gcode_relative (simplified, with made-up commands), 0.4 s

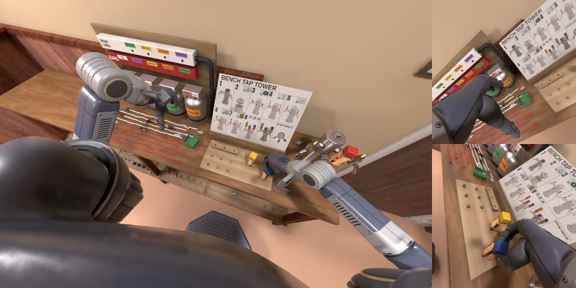R 416 -122 884, 1 0 -100, 71 70 1, 27, tips 14 24 124, 24 65 126, 7 67 125, -10 40 63, -21 39 57. L 382 295 1131, 0 0 -100, -100 0 0, 96, tips 15 12 123, 21 -106 124, 4 -106 125, -13 -107 122, -28 -104 102. Base. Camera 98 23 1506, 50 18 -85, 33 -94 0

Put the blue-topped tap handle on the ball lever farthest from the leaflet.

T1 G91 G1 X-8.3 Y-17.2 Z42.3 A0.0 B0.0 C0.4 S11.9
T1 M100 (index) 0.3 0.0 -1.1
T1 M100 (ring) 0.1 -0.1 -4.1
T1 M100 (little) 0.7 0.3 -2.4
T2 G91 G1 X0.1 Y0.4 Z-0.1
